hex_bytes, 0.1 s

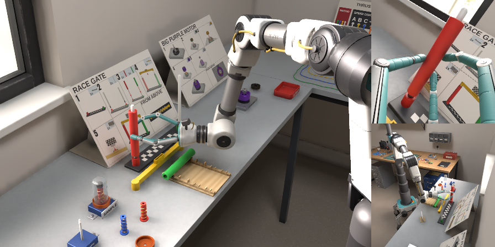R -161 821 1316, -100 1 5, 5 0 100, 35, tips 0 -22 201, 21 13 200, -21 13 200. Base. Camera 957, 0 51 86, 100 -1 0

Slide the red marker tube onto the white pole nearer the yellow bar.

7ED7FF7FE800800800E1C80080080080C82A8077F2829801800800800
